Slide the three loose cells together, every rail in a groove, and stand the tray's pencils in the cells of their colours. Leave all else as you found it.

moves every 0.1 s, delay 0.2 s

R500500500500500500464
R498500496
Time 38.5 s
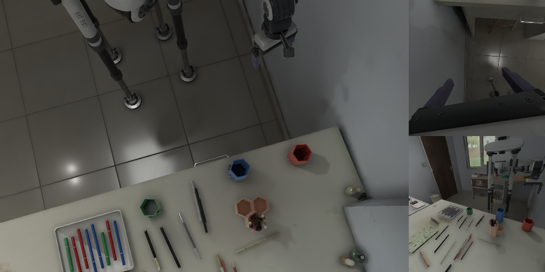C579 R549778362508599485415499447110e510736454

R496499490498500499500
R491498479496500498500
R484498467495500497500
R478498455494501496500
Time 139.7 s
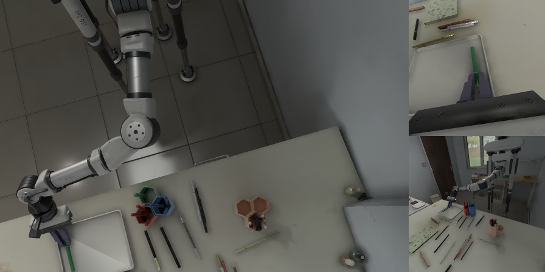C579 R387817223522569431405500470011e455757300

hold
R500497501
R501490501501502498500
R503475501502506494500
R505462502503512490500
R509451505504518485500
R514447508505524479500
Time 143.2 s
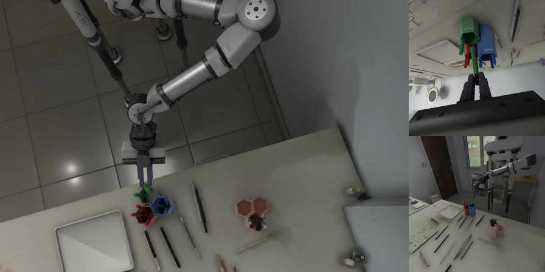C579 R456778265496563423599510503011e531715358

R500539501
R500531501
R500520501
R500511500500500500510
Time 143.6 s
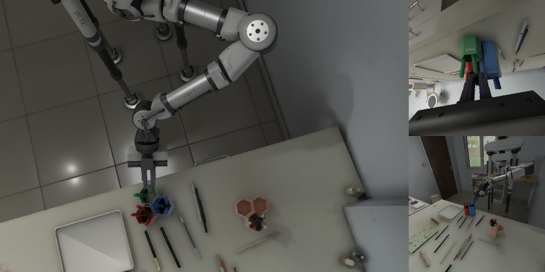C579 R455794266496563423599510503011e532728355

R500504500500500500507
R500502500
hold
hold
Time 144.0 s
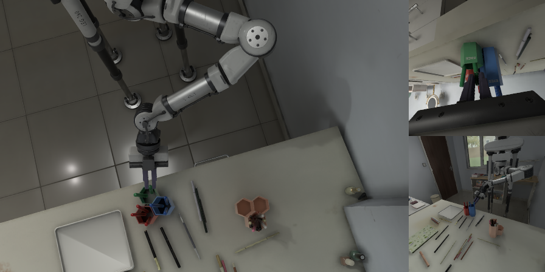C579 R455797266496563423599510503011e532731354

hold
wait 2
R500497502
R501493505
R501486509
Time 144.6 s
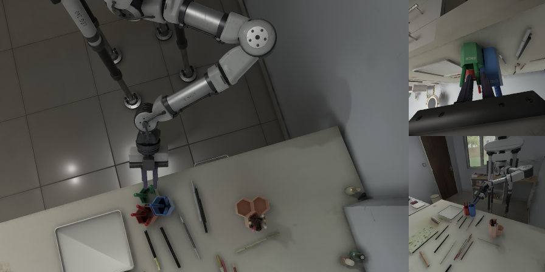C579 R455797266496563423599510503018e532730354

R501480512
R500471512
R500465510500500500540
R500463505500500500540
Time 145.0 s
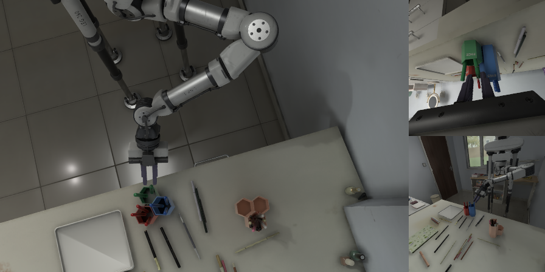C579 R456790270496563423599510503018e533723359

R500465501500500501540
R500473499500501501540
R500482499500500500540
R500491499500500500540
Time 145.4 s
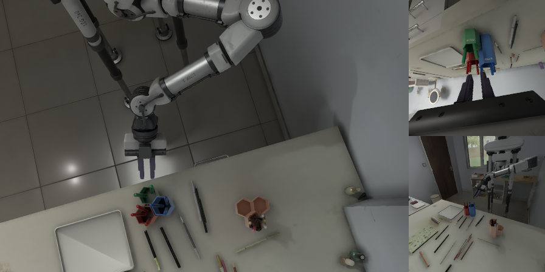C579 R456775272495563423599511503027e532711364

R500497499500500500540
R500500500500500500540
R500501500500500500532
hold
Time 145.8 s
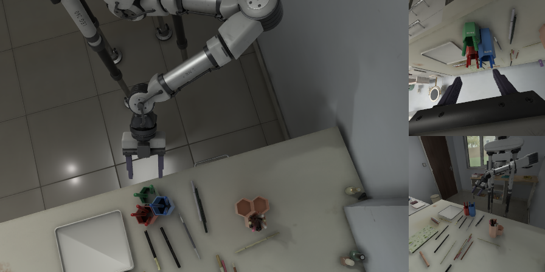C579 R456772271495564423599511503085e532709364

R500500500
hold
hold
hold
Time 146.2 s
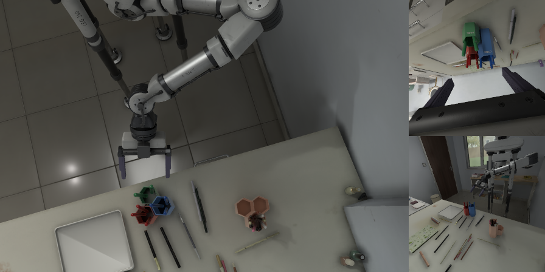C579 R456772271495564423599511503110e532709364

hold
hold
hold
hold
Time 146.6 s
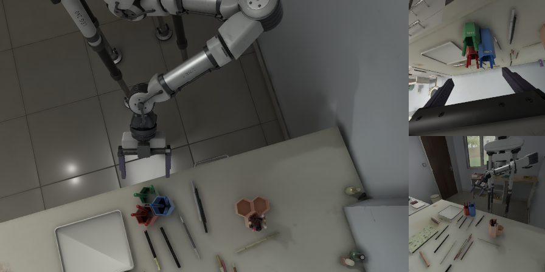C579 R456772271495564423599511503110e532709364

hold
hold
hold
hold
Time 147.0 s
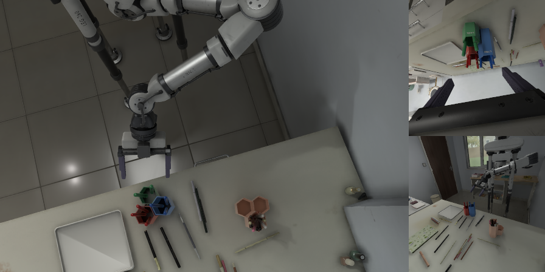C579 R456772271495564423599511503110e532709364

done
